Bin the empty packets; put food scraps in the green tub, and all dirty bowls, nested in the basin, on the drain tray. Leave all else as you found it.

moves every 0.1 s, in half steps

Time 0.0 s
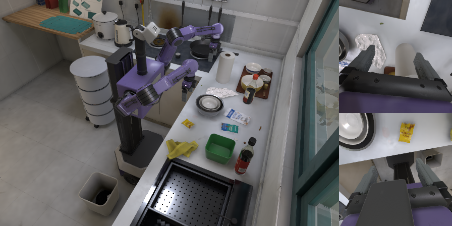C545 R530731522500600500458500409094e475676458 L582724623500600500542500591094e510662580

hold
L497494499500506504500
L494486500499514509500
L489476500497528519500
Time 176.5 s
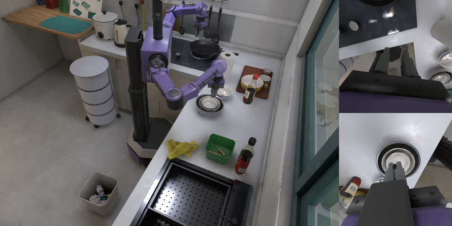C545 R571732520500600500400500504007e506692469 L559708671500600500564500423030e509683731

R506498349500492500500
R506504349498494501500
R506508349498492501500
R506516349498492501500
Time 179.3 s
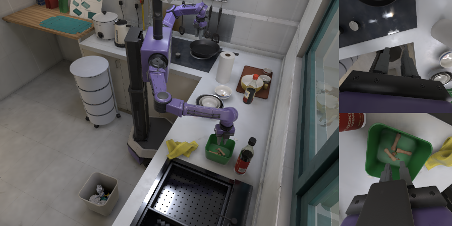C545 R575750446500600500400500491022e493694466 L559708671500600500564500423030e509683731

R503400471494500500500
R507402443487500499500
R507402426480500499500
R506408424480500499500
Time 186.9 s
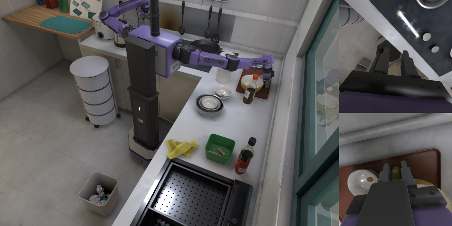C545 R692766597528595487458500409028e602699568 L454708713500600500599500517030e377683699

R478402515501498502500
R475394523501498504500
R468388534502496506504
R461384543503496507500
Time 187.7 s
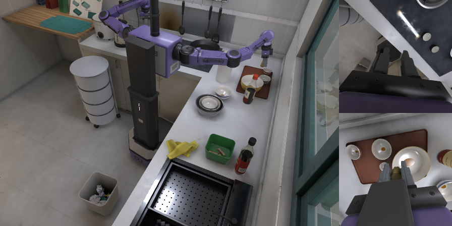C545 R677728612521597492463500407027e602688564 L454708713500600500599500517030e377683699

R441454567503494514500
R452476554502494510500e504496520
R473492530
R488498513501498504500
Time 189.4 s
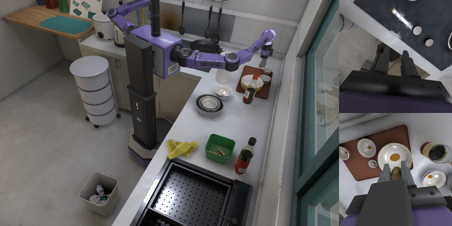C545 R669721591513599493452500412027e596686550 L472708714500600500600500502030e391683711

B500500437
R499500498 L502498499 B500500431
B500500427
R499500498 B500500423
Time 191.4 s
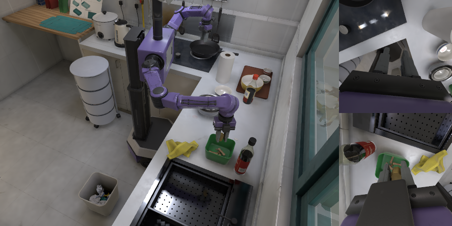C545 R564721425501599485400500497027e490686466 L568708657500600500553500415030e525682725

R503500503 B500500478
B500500487
R503498503498498501500 L499500503
hold
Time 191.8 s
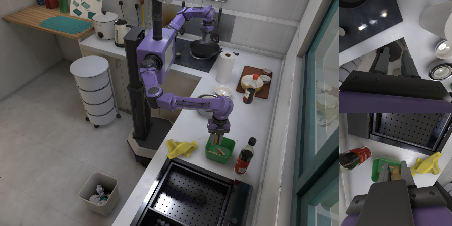C545 R558721423500599484400500499027e484686466 L570708654500600500550500413030e531683722

R501498502
hold
hold
R509516518503498501500
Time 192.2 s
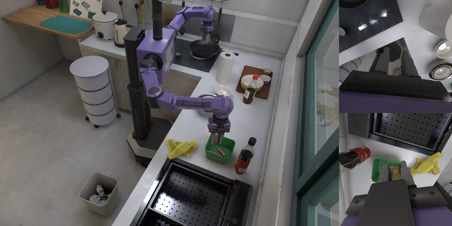C545 R559721423500599484400500499027e484686466 L570708655500600500550500413030e531683723

R521534541506496500500
R538558573511494500500
R548574593515492500500
R554588608520492501500
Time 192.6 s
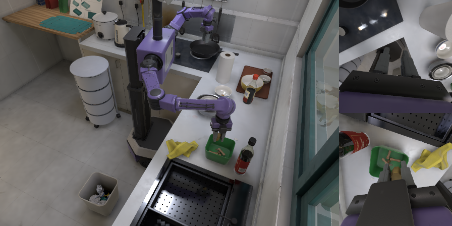C545 R566732436500600491400499495027e486689466 L570708655500600500550500414030e531683723

R553592606520492501500
R541592585514494499500
R527592556510496498500
R514596529e508538503
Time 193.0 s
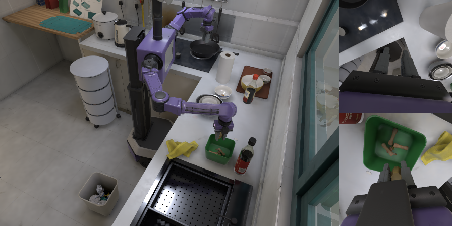C545 R572747450500600499400500491027e490694467 L570708655500600500550500414030e531683723

R504598511e508542503
R501592502e501536504
R499574498
R500544500
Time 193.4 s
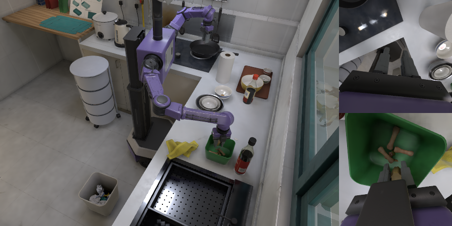C545 R573764451500600500400500491027e491701467 L570708655500600500550500414030e531683723

R498518501500500500515
hold
hold
hold
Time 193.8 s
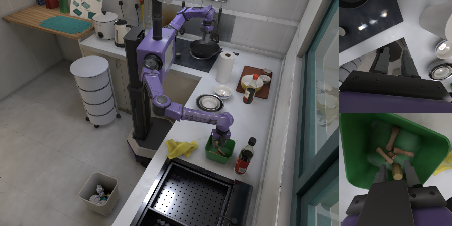C545 R573767451500600500400500491042e491701467 L570708655500600500550500414030e531683723

hold
hold
hold
hold
R500472500
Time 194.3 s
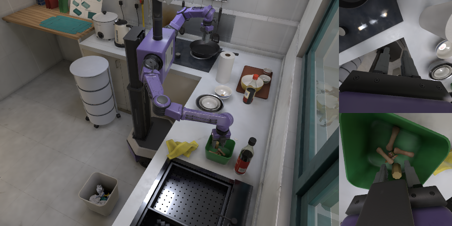C545 R573767451500600500400500491042e491701467 L570708655500600500550500414030e531683723

R500444500
R502412499
R503400503500502500500
R520406513500512500500
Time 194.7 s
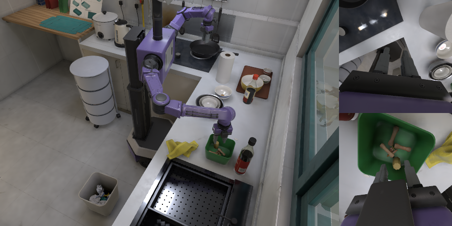C545 R573753451500600500400500492042e491697467 L570708655500600500550500414030e531683723

R541430527500526500506
R567466544501544502500
R587498556501558502507
R597528565500564500500e593520545
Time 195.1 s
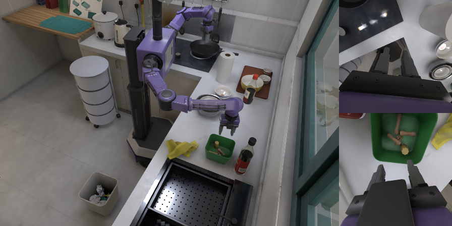C545 R584745458500600500401499516055e501694470 L570708655500600500550500414030e531683723

R597546565499566498500e592530552
R592568562499564498500e589544561
R588582558499558498500e587542571
R568582546500546500500e572538568
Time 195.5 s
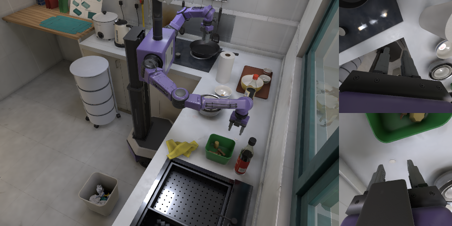C545 R599753468500600500413499550055e518700482 L570707655500600500550500414030e531683723

R548570533500532500500
R524542516499518498500
hold
hold
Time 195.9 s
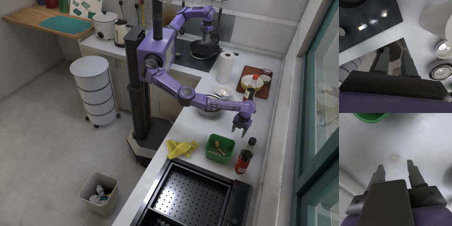C545 R607764474500600500425500566055e525704489 L570708655500600500550500414030e531683723

hold
hold
R500516500500498500491
R500530500500500500481
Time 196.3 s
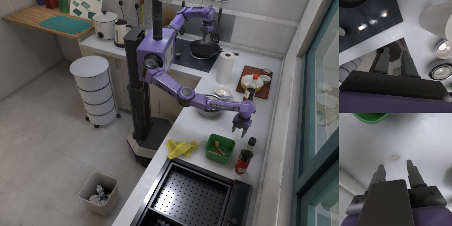C545 R607765474500600500424500566046e525704489 L570708655500600500550500414030e531683723

R500546500
R500550500500500500500
R500548500
R498540501
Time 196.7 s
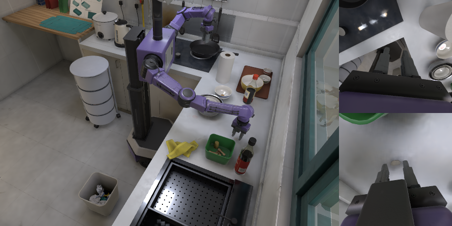C545 R607772474500600500424500566036e526708491 L570708655500600500550500414030e531683723

R500524500
hold
hold
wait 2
R500504500
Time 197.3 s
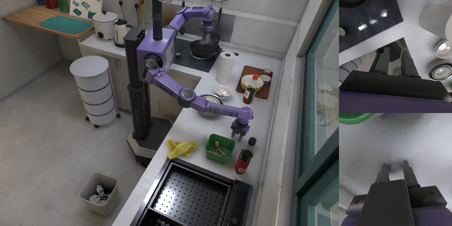C545 R607777474500600500424500565036e526709492 L570708655500600500550500414030e531683723

R500508500
R500512500
R500512500
R500500500
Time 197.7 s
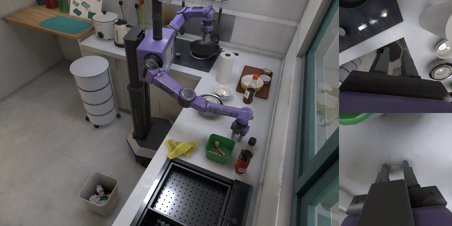C545 R607778474500600500424500565036e527710493 L570707655500600500550500414030e531683723

hold
hold
hold
hold
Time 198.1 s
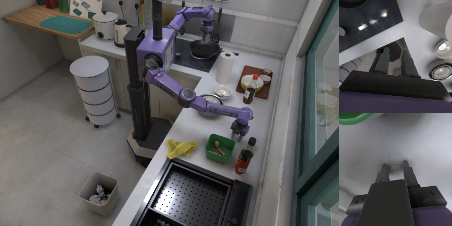C545 R607778474500600500424500565036e526710492 L570708655500600500550500414030e531683723

hold
hold
R498502501500500500497
hold
hold
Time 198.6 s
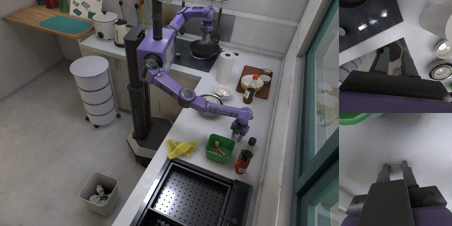C545 R607778474500600500424500565033e526710492 L570708655500600500550500414030e531683723

R500502500500500500497
hold
R500502500500500500497
hold
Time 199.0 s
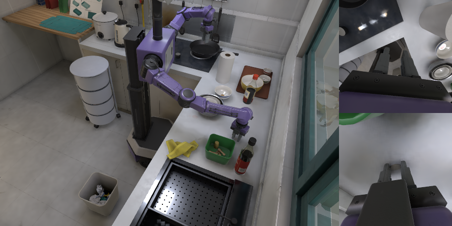C545 R607778474500600500424500565027e526710492 L570708655500600500550500414030e531683723

R500502500500500500497
hold
hold
R500498500
R502486499
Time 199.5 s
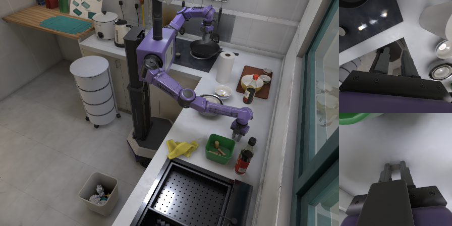C545 R607778474500600500424500565025e526710492 L570708655500600500550500414030e531683723

R502468499
R500446500
R497434499
R500436500
